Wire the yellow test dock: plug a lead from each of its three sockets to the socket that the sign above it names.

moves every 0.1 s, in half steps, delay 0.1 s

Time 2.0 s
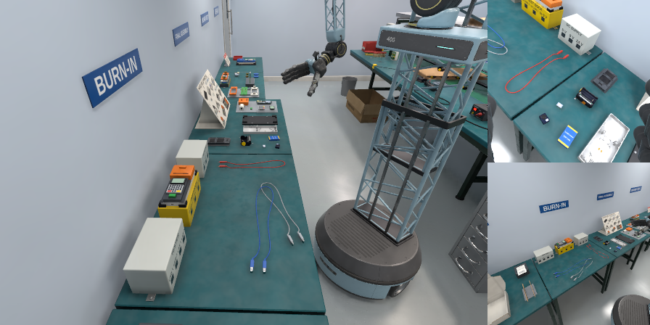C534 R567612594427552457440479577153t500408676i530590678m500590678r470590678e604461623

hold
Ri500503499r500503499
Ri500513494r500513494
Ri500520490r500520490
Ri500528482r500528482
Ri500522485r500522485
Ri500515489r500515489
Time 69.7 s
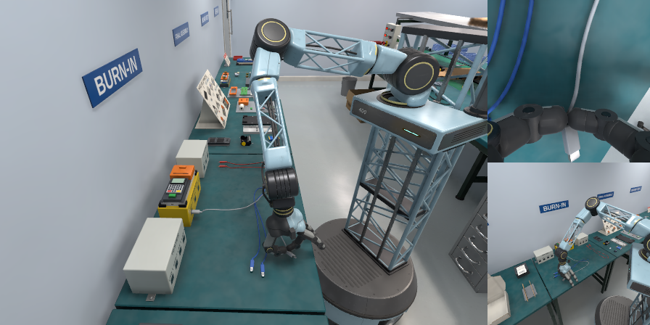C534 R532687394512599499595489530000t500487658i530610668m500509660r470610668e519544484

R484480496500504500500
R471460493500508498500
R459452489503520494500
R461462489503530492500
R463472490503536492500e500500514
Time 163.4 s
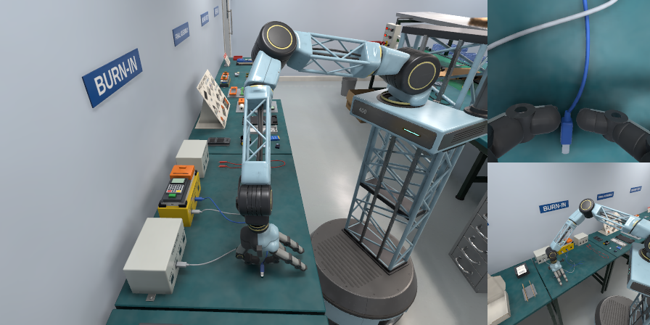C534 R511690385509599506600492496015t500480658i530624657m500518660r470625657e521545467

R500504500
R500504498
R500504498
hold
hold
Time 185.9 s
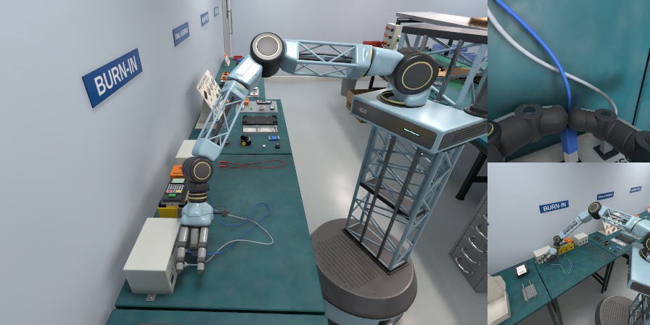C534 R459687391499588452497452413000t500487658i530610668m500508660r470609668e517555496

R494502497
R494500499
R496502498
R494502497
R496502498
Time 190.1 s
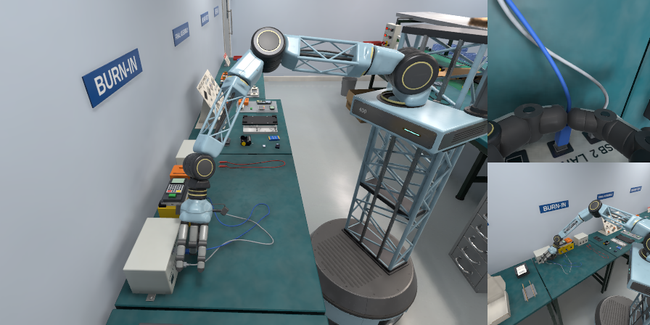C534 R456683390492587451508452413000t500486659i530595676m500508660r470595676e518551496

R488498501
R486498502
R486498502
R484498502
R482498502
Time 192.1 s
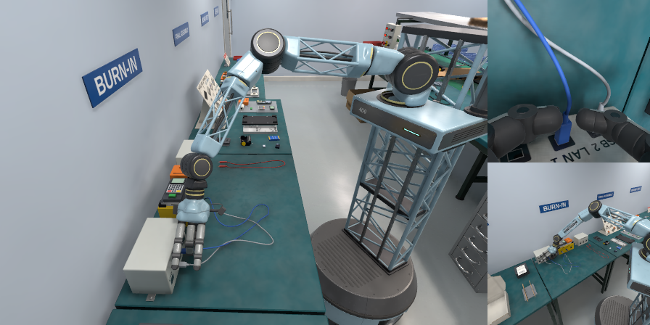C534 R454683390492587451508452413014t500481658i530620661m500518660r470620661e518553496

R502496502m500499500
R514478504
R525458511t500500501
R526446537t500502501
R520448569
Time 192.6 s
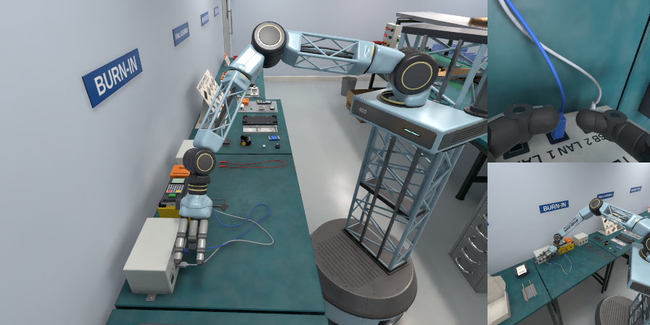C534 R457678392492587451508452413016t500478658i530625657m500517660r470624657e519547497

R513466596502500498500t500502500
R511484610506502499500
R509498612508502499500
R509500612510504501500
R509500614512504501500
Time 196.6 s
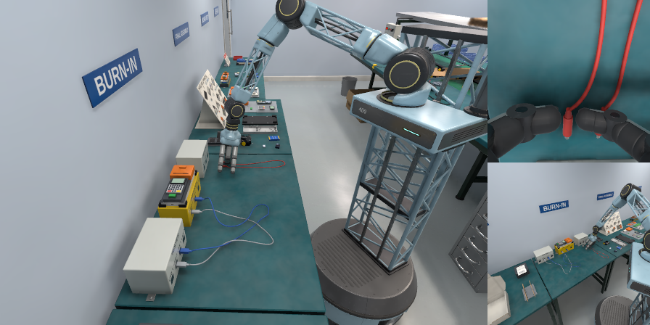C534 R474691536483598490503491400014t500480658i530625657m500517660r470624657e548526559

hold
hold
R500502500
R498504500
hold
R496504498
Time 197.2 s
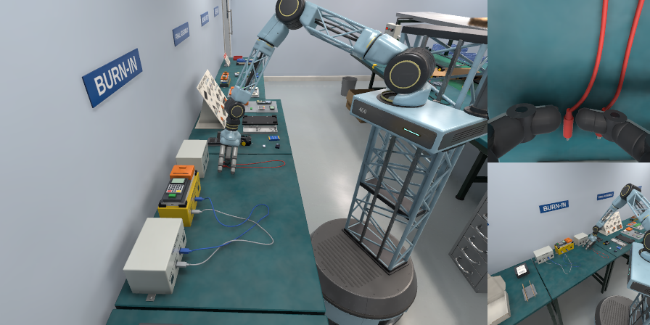C534 R474691536483598490503491400014t500480658i530625657m500517660r470624657e548526559

R498504498
R498506500
R498504502
R498504500
R496504500
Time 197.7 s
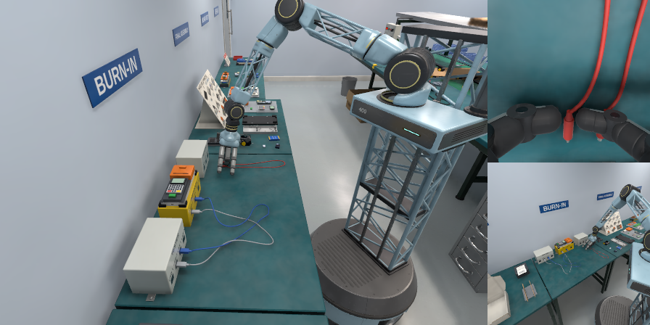C534 R473692536483598490503491400013t500481658i530625657m500517660r470624657e547527559

R500500500
hold
hold
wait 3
R500502498502500500500t500500501
R500504496t500501501m500498500
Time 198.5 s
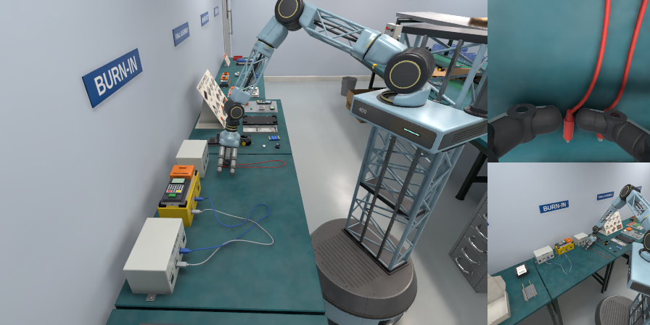C534 R473692536483598490503491400013t500481657i530625657m500517660r470624657e547527559

Rt500504501m500495500
R500504498500500498500m500495500
Rt500505500m500495500
Rt500504500m500495500
Rt500504500m500495500
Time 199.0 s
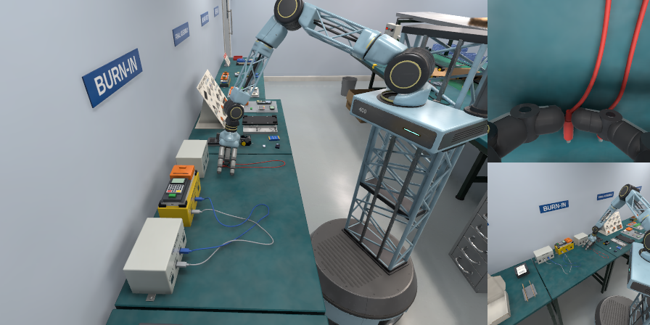C534 R473692536483598492503492400005t500484658i530625657m500512660r470624657e546527557

Rt500499500m500499500
Rt500502499i500498502m500496498r500499501
Rt500504498i500493506m500493496r500495505
Rr500493506
R500502498i500492506r500492506
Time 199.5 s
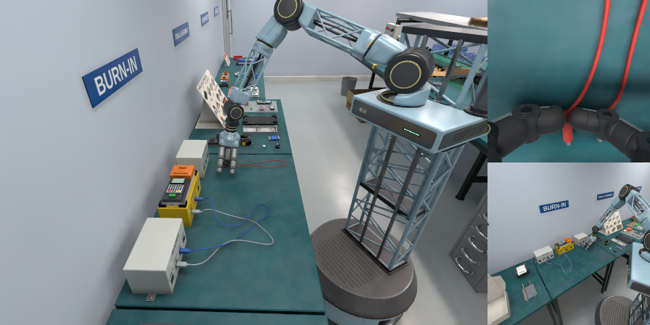C534 R473692536483598492503492400002t500485658i530623658m500510661r470623658e546527557

R500496498i500492506r500492506
R500486498i500492506r500492506
R500476498i500492505r500492505
R502470498t500502499i500492505m500496498r500492505
R502480500
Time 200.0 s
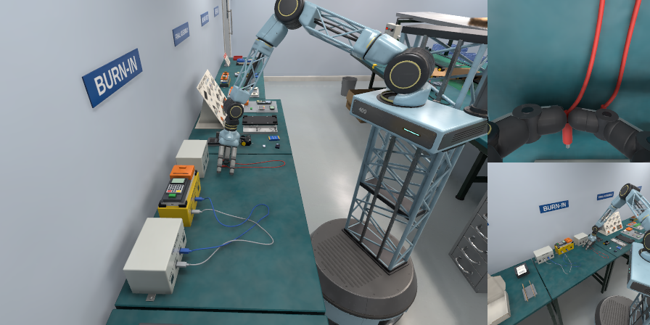C534 R473690536483598491503492400001t500486658i530611668m500510661r470611668e547525557

R500490502i500499501r500499501
Ri500502499r500501499
Ri500503498r500503498
hold
R500496496
R500480482
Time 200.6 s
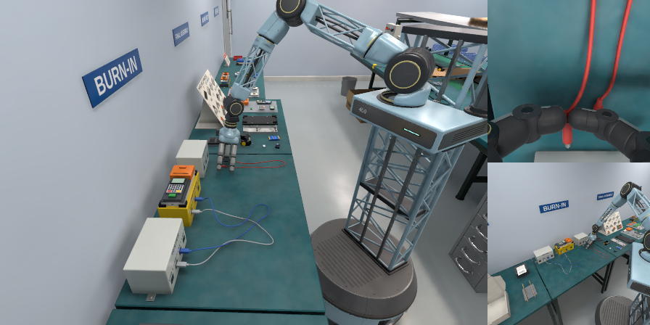C534 R473687536483598491503492400001t500485658i530609669m500510661r470608669e548523557

R500460464
R501446440498500500500
R505446422494500497500
R507460406493500495500
R510478398493500495500i500501499r500501499
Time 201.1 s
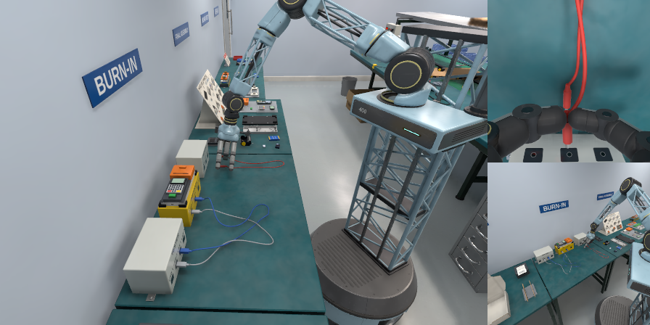C534 R474678525484598490503490401001t500485658i530609669m500510661r470609669e548515552

R512494395493500495500
R514502395490500497500
R514506395490502497500
R514506395493502495500
R510506392493500495500
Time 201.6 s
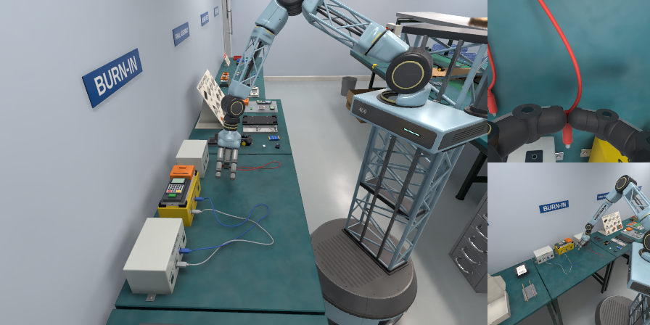C534 R477676499487598483501483401001t500485658i530610668m500510661r470610668e543512541

R508508396490500497500
R490520408492500497500
R469530424
R449538456
R441534487498500500500
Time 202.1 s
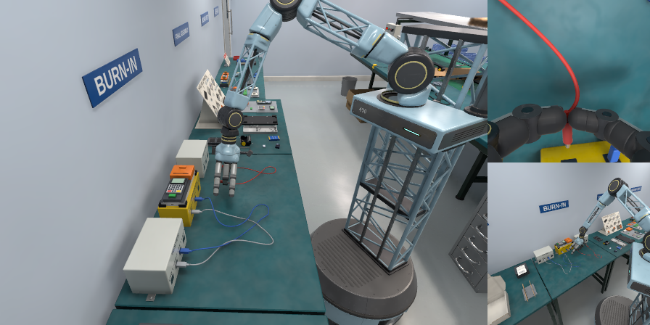C534 R476680474490597478501478402001t500485658i530610668m500510661r470610668e535517528

R447522504
R457512505e492536515
R476502499e497518510
hold
R500498502
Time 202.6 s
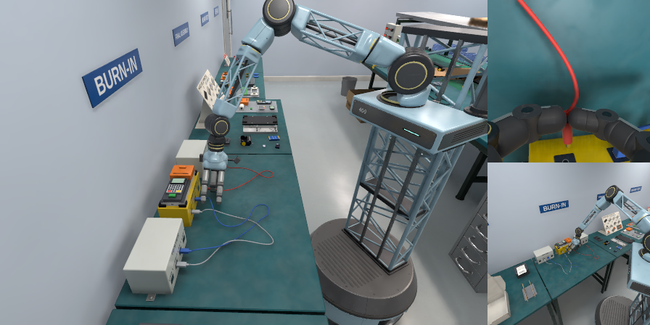C534 R464685472491597477501477403001t500485658i530610668m500510661r470610668e531528530

hold
hold
R498498502
R496496502500500502500
R494496501
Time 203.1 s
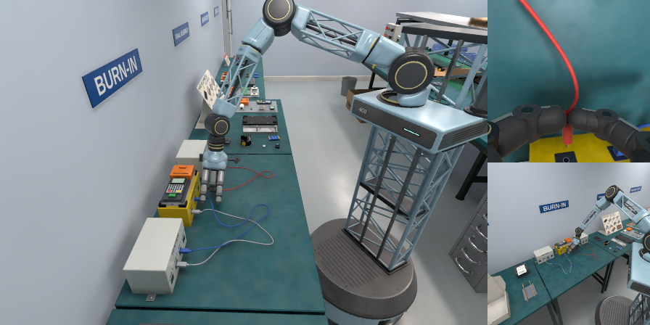C534 R464685473490597477501477403001t500485658i530610668m500510661r470610668e531528530

R494496503
R492496503
R490498501500502500500
R490500499
R490500499
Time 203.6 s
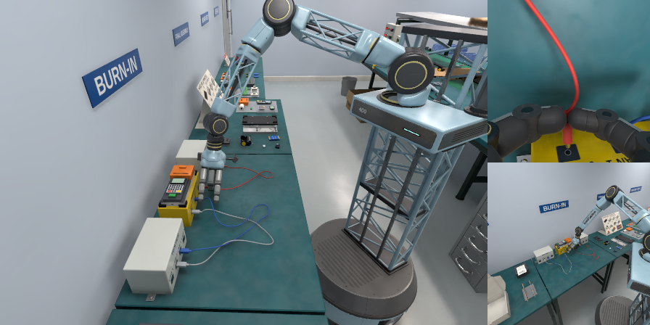C534 R462684473489597477500477403001t500485658i530610668m500510661r470610668e531528530

R492500501
R492500501
R494502499
R494502497
R496502498
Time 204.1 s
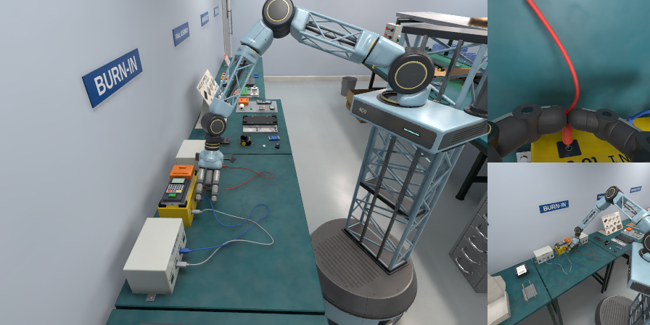C534 R460684473489597477500477403001t500485658i530610668m500510661r470610668e530529530

R496502500
R496502500
R496502500
R496502500
R496502500
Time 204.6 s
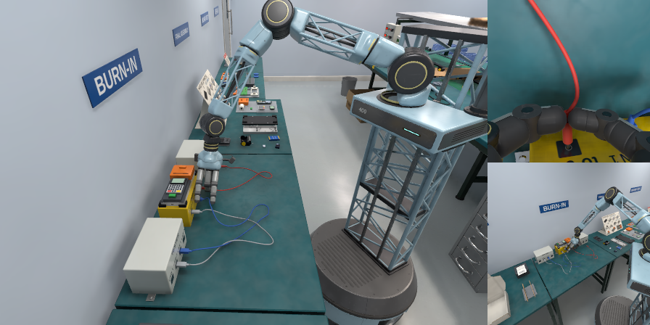C534 R458685473489597477500477403001t500485658i530610668m500510661r470610668e530530530

R494502499
R494500499
R494500499
R494498501
R500498500i500498502m500495497r500498502
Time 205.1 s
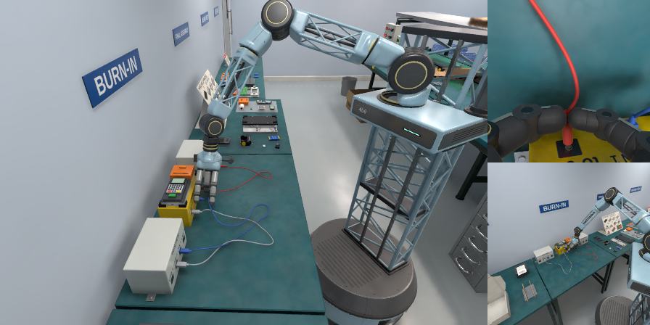C534 R458686473489597477500477403001t500485658i530610668m500510661r470610668e530531530

R502498500i500496503r500496503
Ri500495503
Rr500496502
hold
R500500500
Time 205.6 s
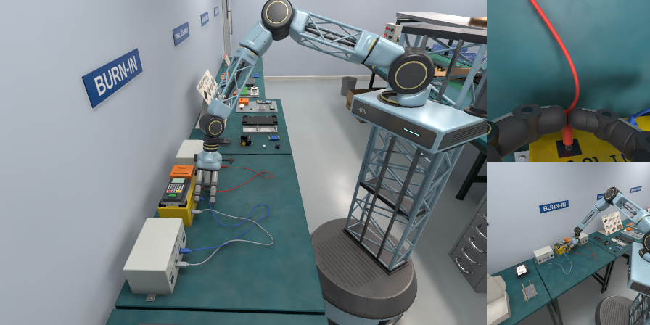C534 R458685473489597477500477403001t500485658i530605671m500510661r470605671e530531530

Ri500501500m500496498r500501499
R500498500500498502500i500503499r500503498
R500496498501494506500i500503498r500504498
R500492496501490510500i500503498r500504498
R498492496501490512500
R498494498499492510500
R498496498499496506500
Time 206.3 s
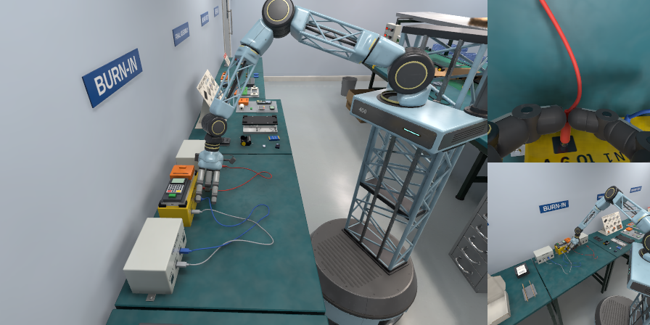C534 R458684472485596477507478403002t500485658i530609669m500510661r470609668e530529529

hold
Rt500504498i500498501m500495497r500498501
Ri500496502r500496503
Ri500493504m500494497r500493504
R498500500500500502500t500505497i500492504m500493496r500492505
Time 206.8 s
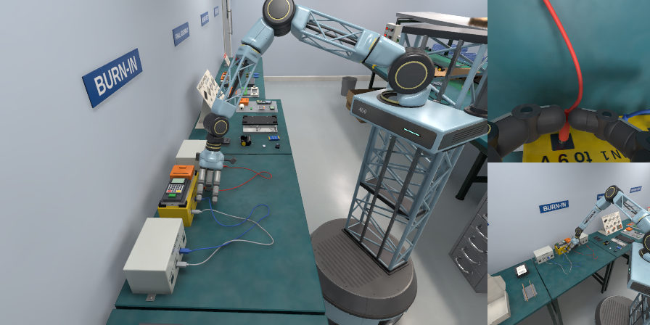C534 R458684472483596476509478403002t500485659i530608669m500509661r470608669e531528529

R496498498i500493504r500493504
R494498497500500504500i500493504r500493503
R490496499i500495503
R486498498i500496502r500496502
R484498500
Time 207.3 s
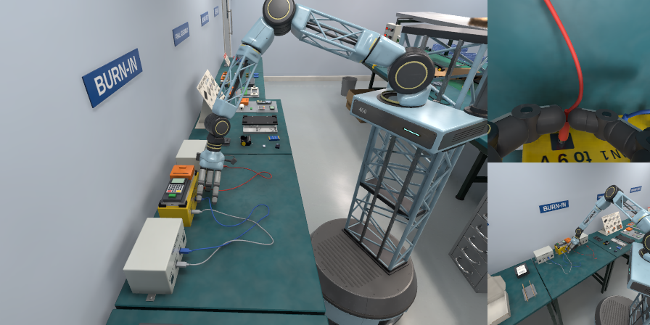C534 R458684472481595476509477403002t500484659i530598675m500509660r470597675e531527528

R486498498
R484496498
R482498498
R482498500
R484500500
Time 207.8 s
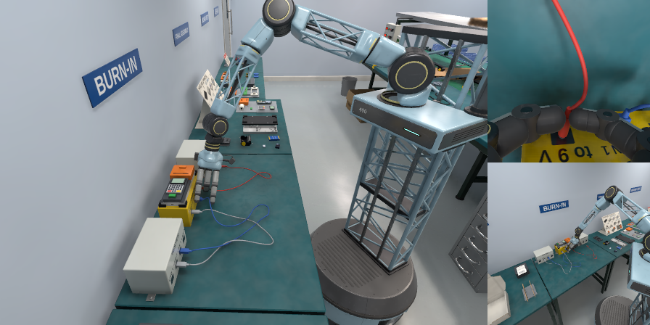C534 R456684472481595476510478403003t500484659i530595676m500510661r470596676e530528529

R490500501
hold
hold
hold
R492500499501500506500
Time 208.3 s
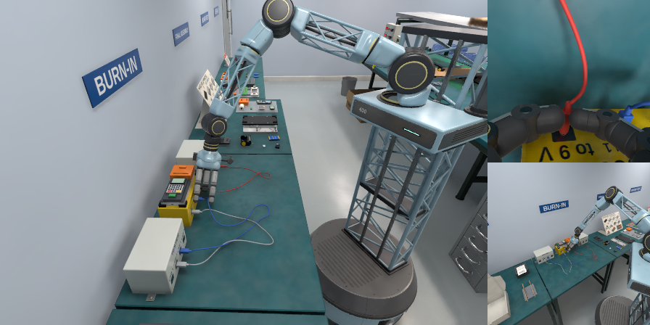C534 R454684472481595476510477403003t500484659i530596676m500510660r470596676e530529529

R490500499501498510500
R488500497501498508500
R488500499
R488500499
R488500499
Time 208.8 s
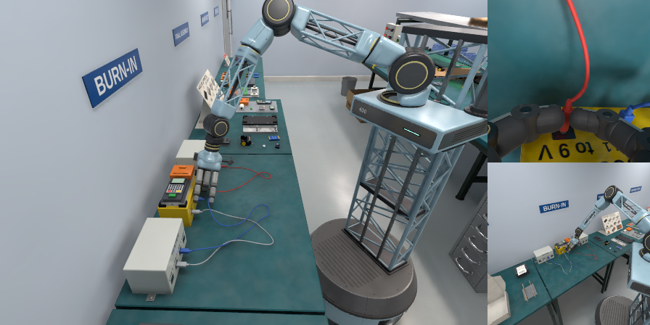C534 R454684472477594476513479403003t500484659i530596676m500510660r470596676e530528527

hold
R488498499
hold
hold
R488500499500502504500
R488500499501500508500
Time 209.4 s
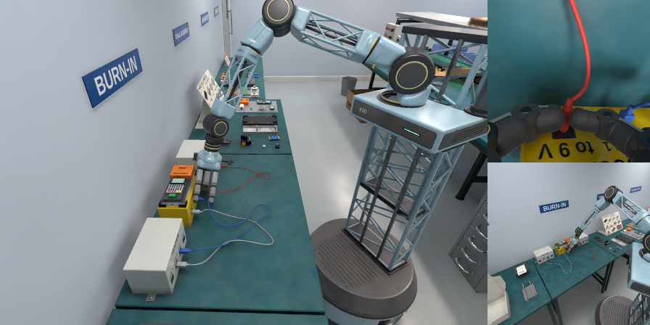C534 R453684472477594476514479403003t500484659i530596676m500510660r470596676e530528528

R486500498501500510500
R484500498
hold
hold
hold
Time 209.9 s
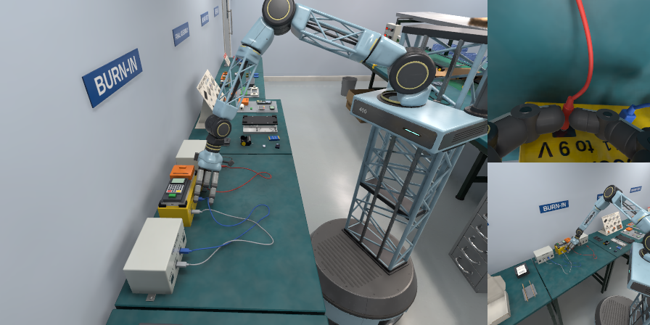C534 R453684472472593476517480404003t500484659i530596676m500510660r470596676e530526525

R486498500500502504500
R484498502499500508500
R484498502499500510500
R484498502
R480496502
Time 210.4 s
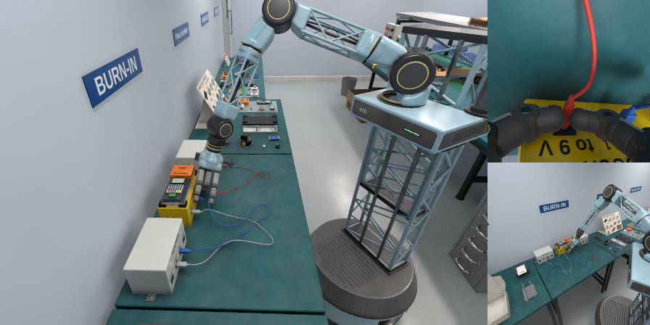C534 R452684472468592475520480404004t500484659i530596676m500510660r470596676e530525524

R478496501
hold
R478496501
hold
hold
R476498501500500504500
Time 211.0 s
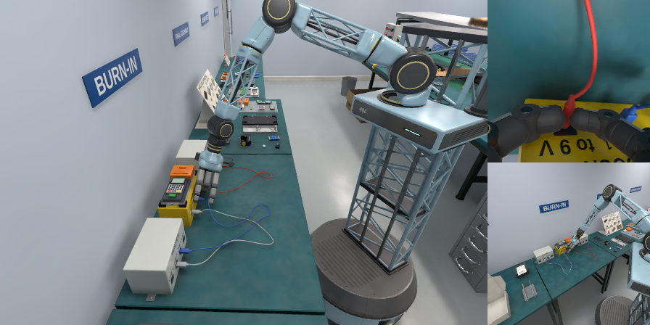C534 R452684472468591475520481404004t500484659i530596676m500511660r470597676e529525523

R476498501499498510500
R474496501499498510500
R470496501499498506500
R468496500
R466496502
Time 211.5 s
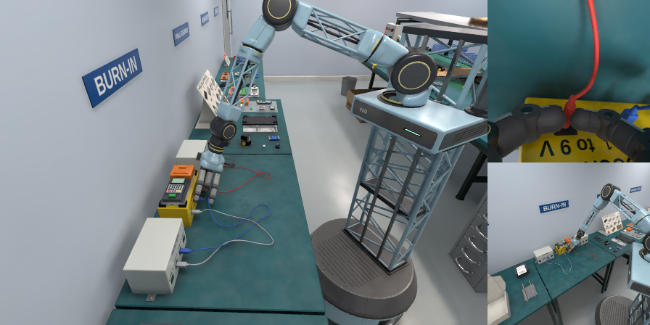C534 R452685473464590475520481404004t500485659i530596676m500511660r470597676e529523518

hold
hold
R472496501
R478496499500496502500i500499500m500491497
R480496500t500502498i500507497m500495498r500504498
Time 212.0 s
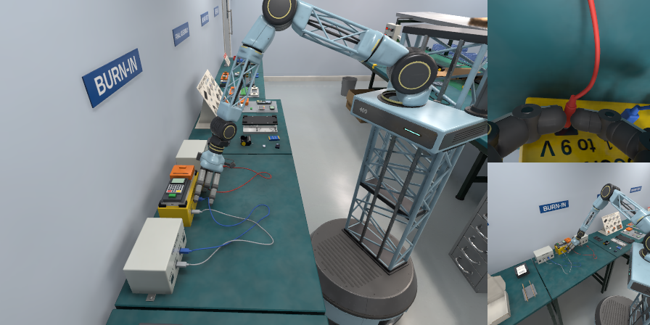C534 R452685473464590475520481404004t500485659i530596676m500512660r470597675e529523517

Rt500497499i500517491m500502500r500511494
Rt500494499i500526484m500507500r500523485
Rt500493500i500522485m500508501r500521486
Rt500491501i500512490m500508501r500516488
R480494502t500490502i500506494r500509493
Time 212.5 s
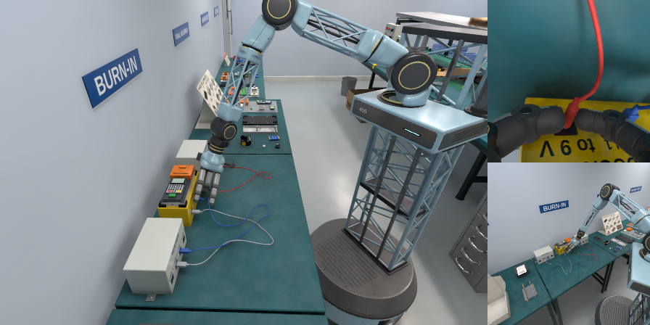C534 R452685472463590475520481404010t500484657i530619662m500517660r470616664e529522516

Rt500490502i500504496m500501500
Rt500490502i500503497m500499500
Rt500490502i500503497
Rt500489503
Rt500489503i500503497
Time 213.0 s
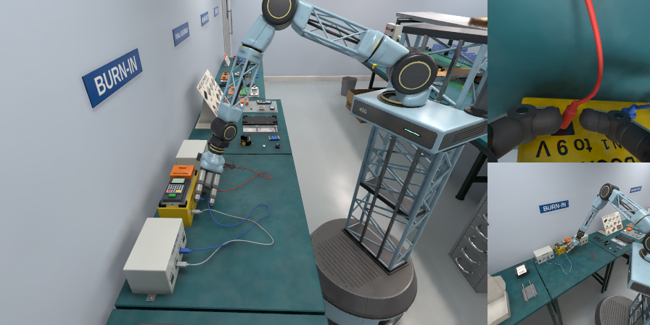C534 R452685472463589475519481404016t500481656i530619662m500520660r470625657e528522515

Rt500489504i500507494
R487496509t500489504i500507494
R495496509t500488504
R503498508t500488504
R510502503t500491503
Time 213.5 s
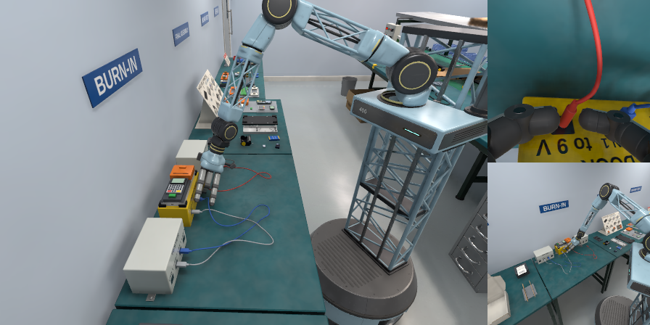C534 R452684472462589475519481404020t500477657i530624658m500520660r470625657e529521514

R514504500501498492500t500495502
R516502500502504486500t500501501
R514500500502506484500t500507499
R512498497500506484500t500509498
R512500497500508484500
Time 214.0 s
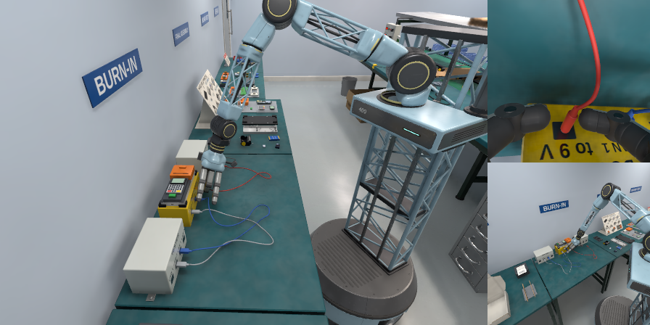C534 R455684473468592476517481403026t500471660i530625657m500520660r470625657e530522519

R512500501500508484500
R512500501500508484500
R510498499500508486500
hold
R504500498
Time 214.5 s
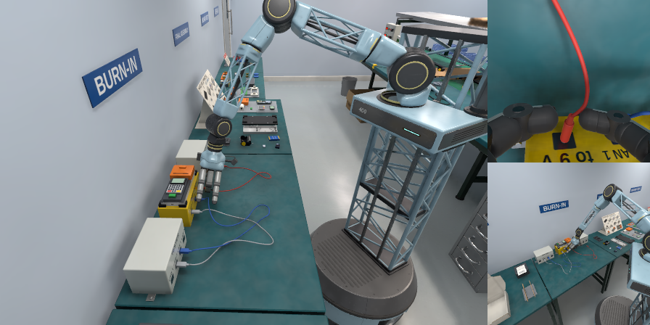C534 R458684473479595478508479402020t500477658i530625657m500520660r470625657e530525525

R502500500
hold
hold
R498500498m500498500
R496500498t500503500m500495500
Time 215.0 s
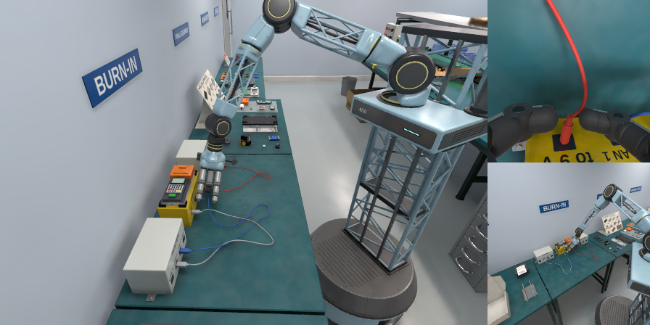C534 R458684472480596478507479402020t500477658i530625657m500520660r470625657e530525525

R496500498t500504500m500495500
Rt500504500m500495500
Rt500504500m500495500
Rt500504500m500495500
Rt500504499m500494499
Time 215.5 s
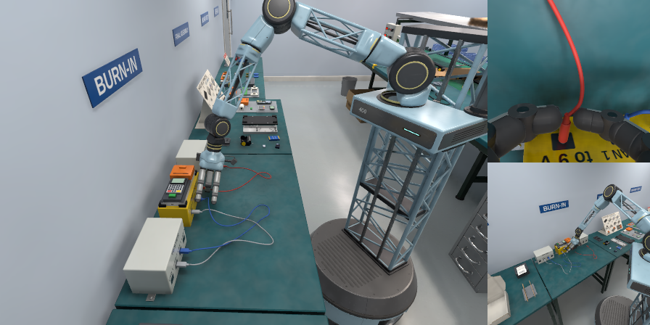C534 R458684472480596478507479402009t500482659i530625657m500514661r470625657e530525525

Rt500505499m500494499
Rt500501499m500494499
Rt500499499
Rt500501499m500498499
Rt500503498i500499501m500496497r500499501
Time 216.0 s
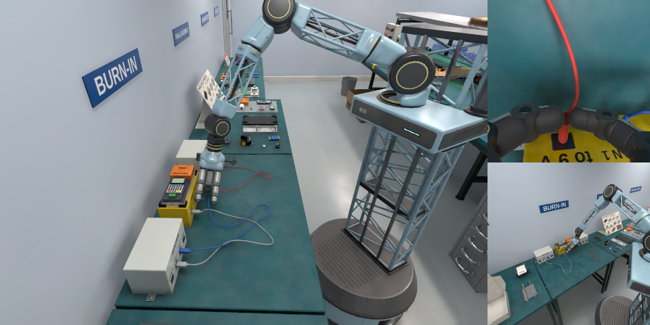C534 R458684472480596478507479402003t500483658i530625657m500509661r470625657e530525525

Rt500505498i500495504m500495496r500495504
Ri500492506r500492507
Ri500492507m500495497r500492506
Ri500492506r500492506
Ri500492506r500494505
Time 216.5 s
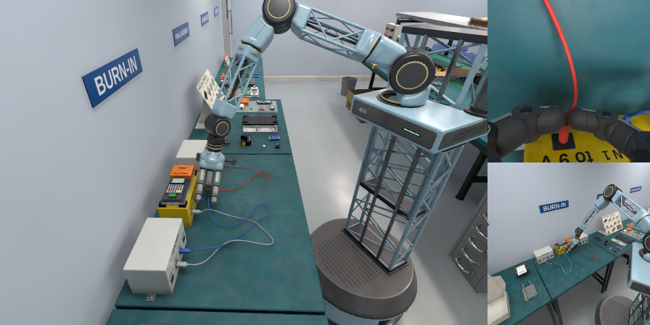C534 R458684472480596478507479402001t500485658i530617663m500509660r470617664e530525525

Ri500494504r500492505
Ri500495503
Ri500496503r500497502
R500500498500498498500i500495503r500496502
R498500498500494498500r500495503
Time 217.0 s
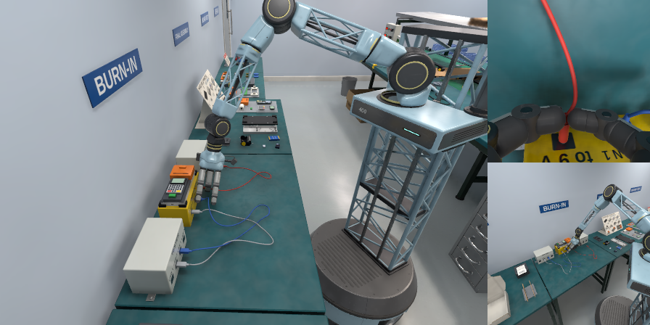C534 R458684472480596478507479402002t500485658i530609669m500509660r470609669e530525525

R498500500500490500500i500499500r500496502
R496500500i500499500r500498501
R492498499500496500500i500497501r500498501
R490498499
R488498501i500499501
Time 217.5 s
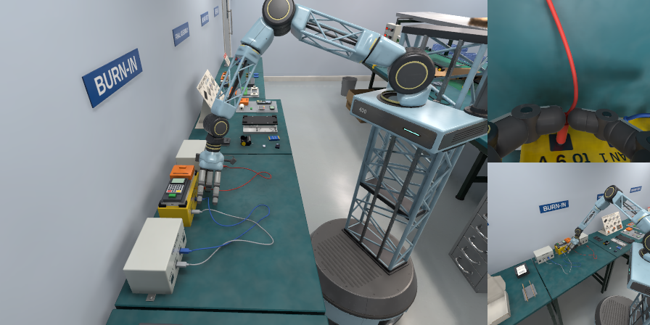C534 R458684472483596478512479403002t500485658i530603672m500509660r470604672e530527527

R488498501
hold
hold
R490498499
hold
hold
